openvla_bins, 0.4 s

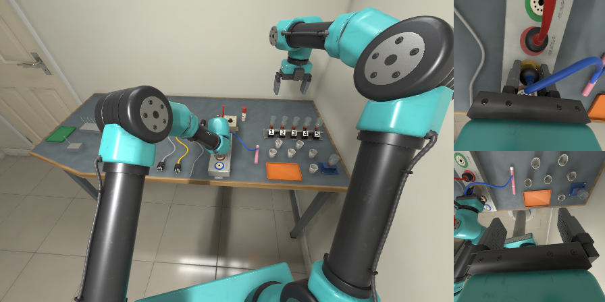R 242 -237 700, 0 69 72, 100 -3 3, 94. L -28 -29 903, 2 30 95, 100 4 -4, 31. Camera 1502, 0 -69 -72

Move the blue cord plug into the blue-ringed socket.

128 128 128 128 128 128 255 128 124 122 130 128 128 0
